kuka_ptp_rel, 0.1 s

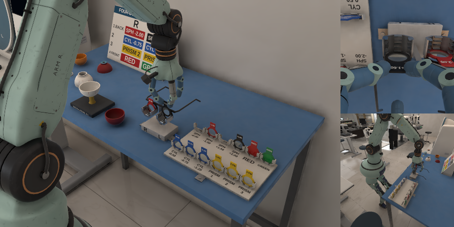R joints 2 20 102 0 49 -54, 470 -22 119, 0 -1 -100, 62 79 -1, 44, tips 0 -18 146, 15 9 146, -47 27 147. Torso joints 270. Base. Camera -292 -488 688, 70 42 -57, 50 -86 -2

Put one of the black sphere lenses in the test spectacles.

PTP_REL {A1 0.01, A2 0.32, A3 0.20, A4 0.00, A5 -0.53, A6 -0.01}
GRIP(28.6)
